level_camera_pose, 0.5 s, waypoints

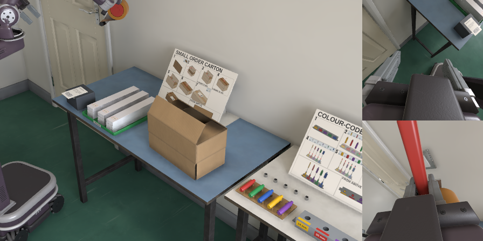R -331 745 2419, 13 8 99, 94 31 -15, 26. L -822 919 2490, 65 75 -11, -17 0 -99, 94. Base. Camera 2014, 0 54 84, 100 0 0
R417686855513508599594531485026 L294730872565575489483500401094 B500500500

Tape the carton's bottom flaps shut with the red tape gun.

R417686854513507599594531485000 B457449329
